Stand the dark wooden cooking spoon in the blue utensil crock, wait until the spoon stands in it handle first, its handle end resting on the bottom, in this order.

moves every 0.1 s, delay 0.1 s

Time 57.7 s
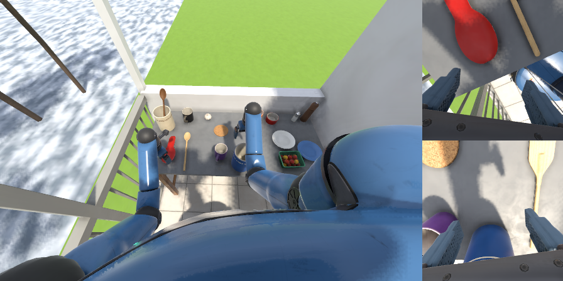C557 R551681375500600505599500517094e551646296 L434681337499600509578507437094e444648257

hold
B501500495
B503500483
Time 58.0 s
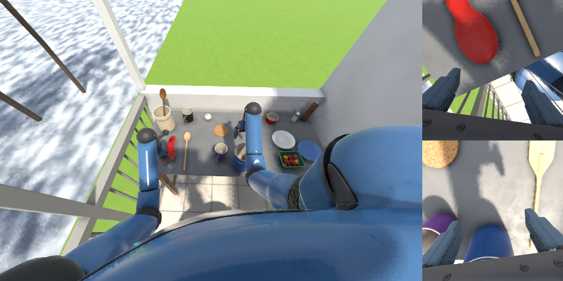C557 R551681375500600505599500517094e551646296 L434681337499600509578507437094e444648257

B505499468
L501500501 B508499454
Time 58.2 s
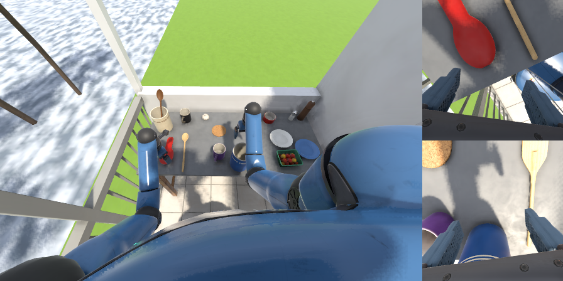C557 R552680375500600505599499517094e551646296 L434681337499600509578507437094e444648256

B510498443
B511498436
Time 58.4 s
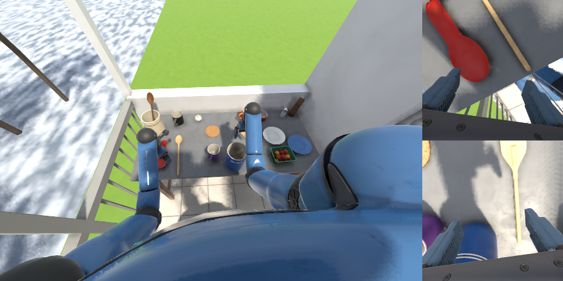C557 R551680375500600505599499517094e550646297 L434681337499600509578507437094e444648255

B511498433
B511499434
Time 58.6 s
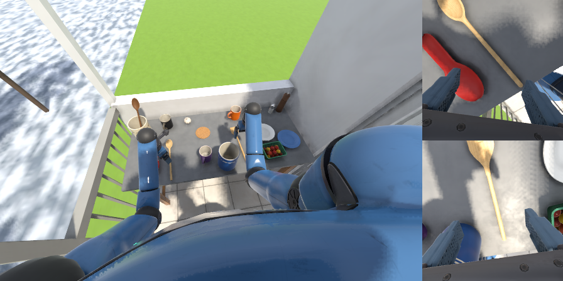C557 R551681375500600505599500517094e549646296 L434681337499600509578507437094e443648254

B510499439
B508499449
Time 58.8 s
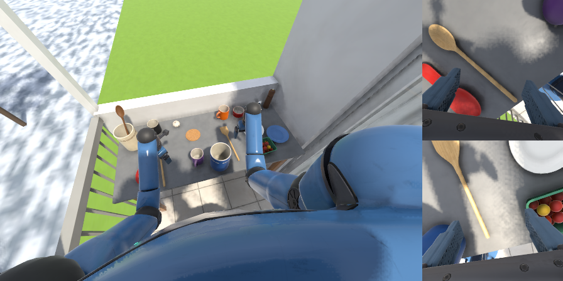C557 R551681375500600505599500517094e549646296 L434681337499600509577507437094e443648255

B506499461
B504499476
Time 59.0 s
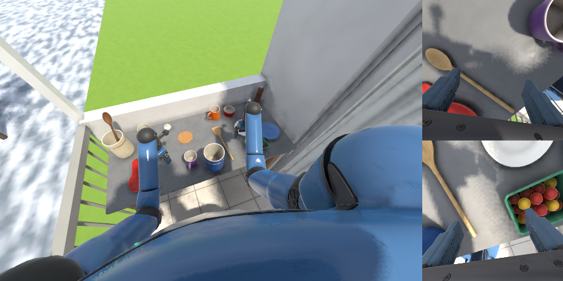C557 R551681375500600505599500517094e550646296 L434681337499600509577507437094e443648255

hold
hold
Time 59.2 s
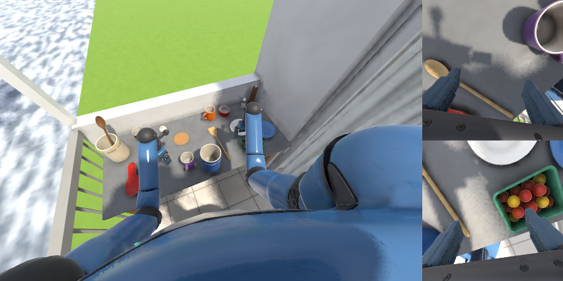C557 R551681375499600505599500517094e550646295 L434681337499600509577507437094e444648256

hold
hold
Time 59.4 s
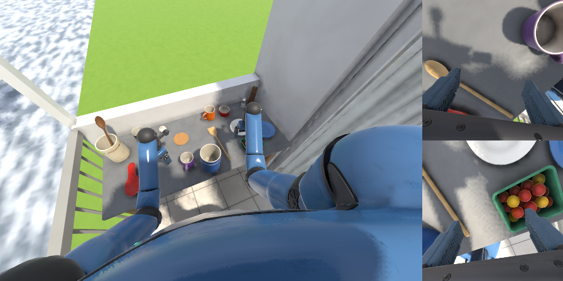C557 R551681375500600505599500517094e551646295 L434681337499600509577507437094e444648257

hold
hold
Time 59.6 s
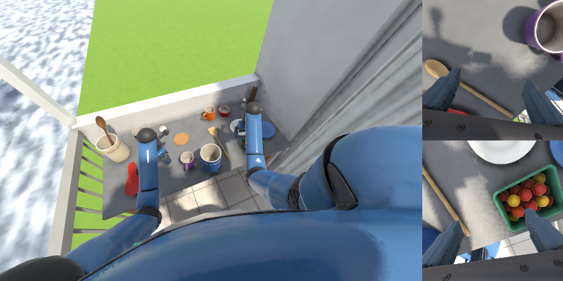C557 R551681375500600505599499517094e551646296 L434681337499600509578507437094e444648257

L495498502500500500462
L487495503501499500500
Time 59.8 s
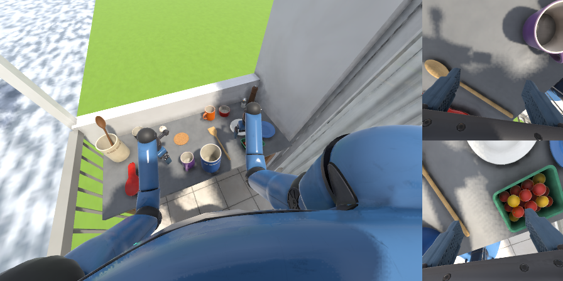C557 R551681375500600505599500517094e551646296 L434681337499600509577507437094e444648257

L476490505504495499500
L467486507507491498500
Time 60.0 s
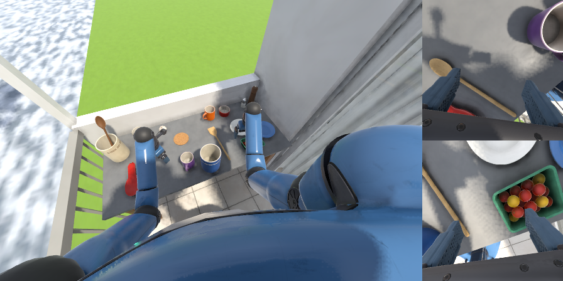C557 R551681375500600505599500517094e551646295 L430679338499599511578507438094e443648258

L461483508510488497500
L458480509511486496500
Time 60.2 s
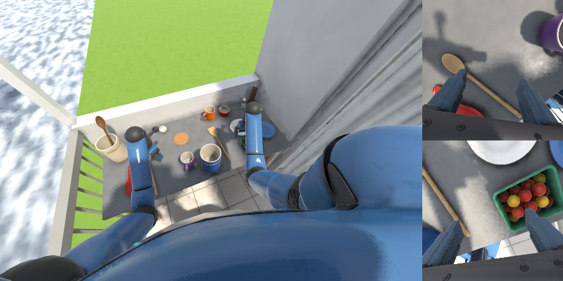C557 R551681375500600505599500517094e551646296 L422676340500599517583509445069e441648258

L457479509511486497500
L457478509512486497500
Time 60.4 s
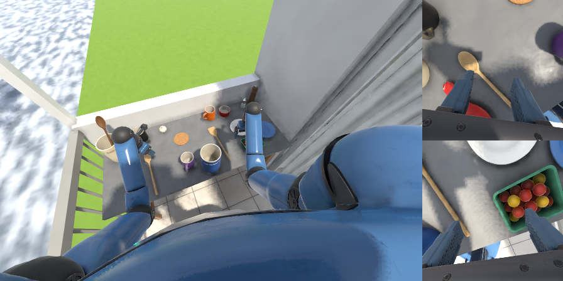C557 R551681375500600505599500517094e551646296 L412671342501597525589511456056e437647258

L457478509512485497500
L456479509511485497500
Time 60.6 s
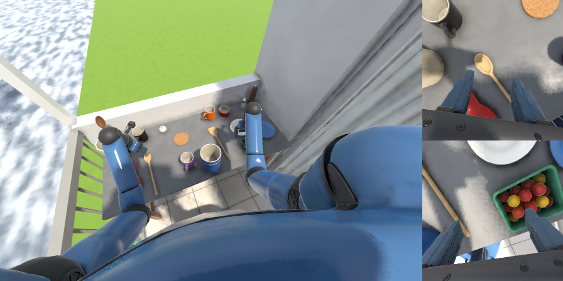C557 R551681375500600505599500517094e551646296 L403666344500594534594512467056e434647258

L456479509511486497500
L455479509512486497500
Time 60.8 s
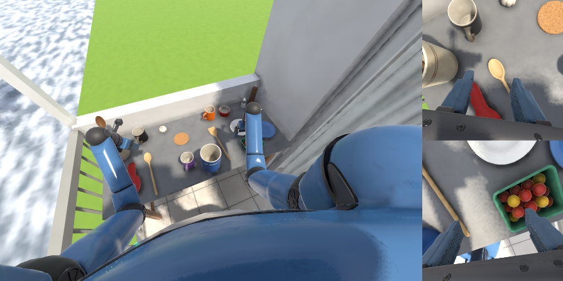C557 R551681375500600505599500517094e551646296 L393662346498591542597512479056e430646259

L455480510512486497500
L455481511511486496500
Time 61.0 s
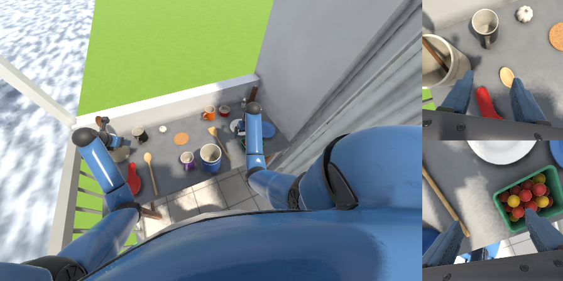C557 R551681375500600505599500517094e551646296 L383657348495587550599511491056e426644260

L455483513511485497500
L455485514512485497500
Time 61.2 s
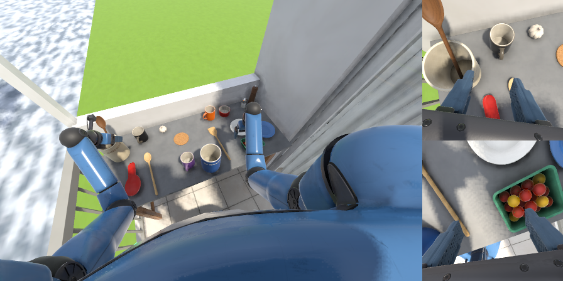C557 R551681375500600505599500517094e551646296 L373653350492583556600508502056e422643261

L458488515511487497500
L461491515510488498500
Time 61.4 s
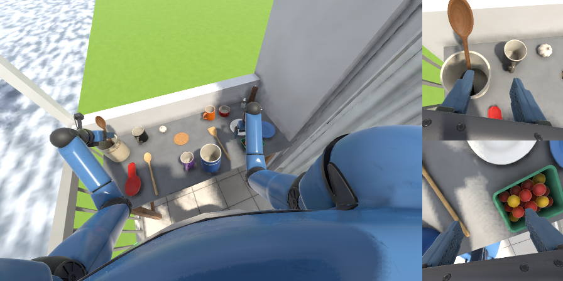C557 R551681375500600505599500517094e551646296 L363650353487578562599505514056e418641262

L468495515508490498500
L475499513505493499500
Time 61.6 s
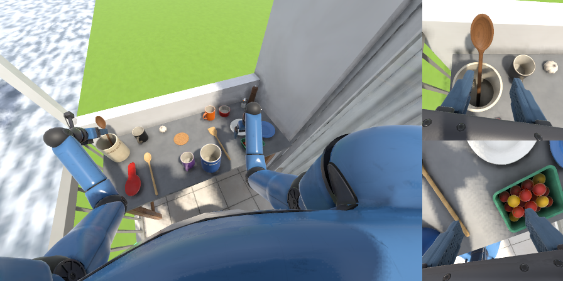C557 R551681375500600505599500517094e551646296 L354649357483573566597502523056e414638264

L483501510503497500500
L490501507501499500500
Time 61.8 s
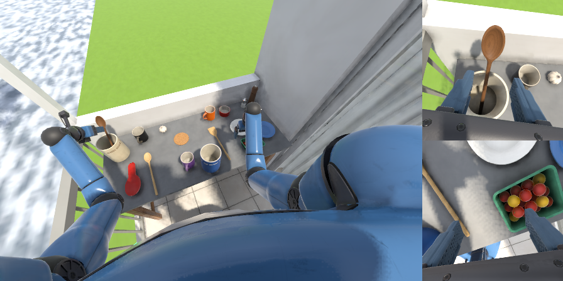C557 R551681375500600505599500517094e551646296 L349649359481572567596500527056e412636265

hold
hold
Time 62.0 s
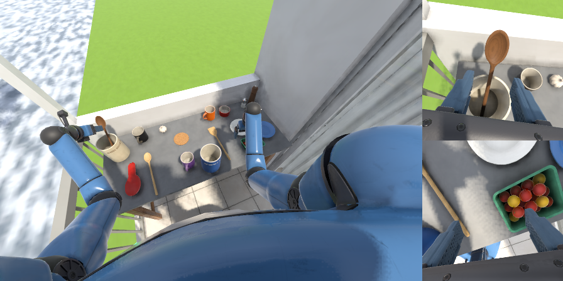C557 R551681375500600505599500517094e551646296 L347649361481571568596500527056e410635266

L501500500
hold
L500500500
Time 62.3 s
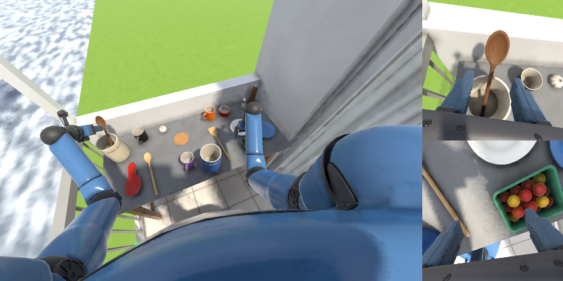C557 R551681375500600505599500517094e551646296 L347649361481571568596500527056e410635267

L500504501
L500509502
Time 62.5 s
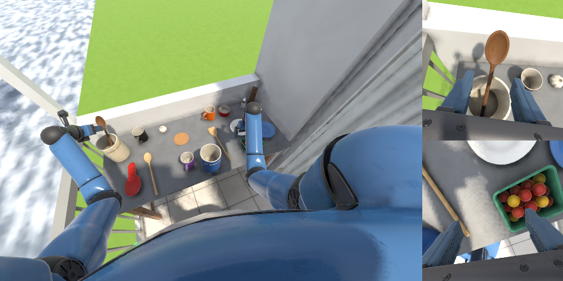C557 R551681375500600505599500517094e551646296 L347649361481571568596500527056e410635267

L499516506501500500500
L498522511
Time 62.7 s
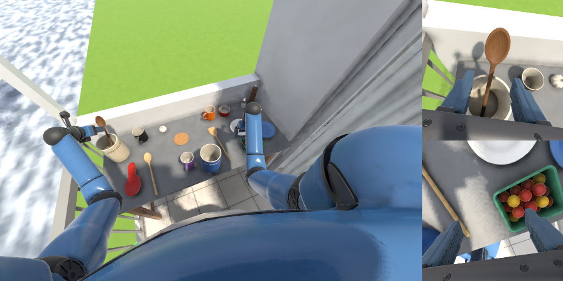C557 R551681375500600505599500517094e551646296 L347652362481571568596500527056e410635266

L497525515
L496524518500500501500
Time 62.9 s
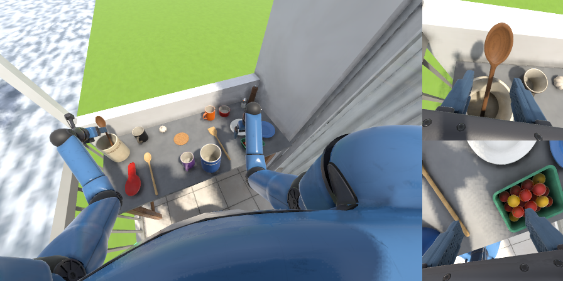C557 R551681375500600505599500517094e551646296 L347657365481571568596499527056e410635267

L496521517
L496517515
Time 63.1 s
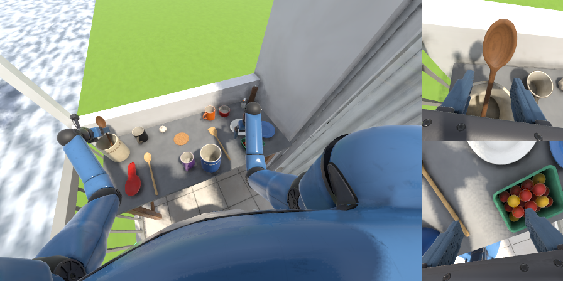C557 R551681375500600505599500517094e551646296 L346663369481571568596500527056e410633269

L496513513
L497510510501500500478
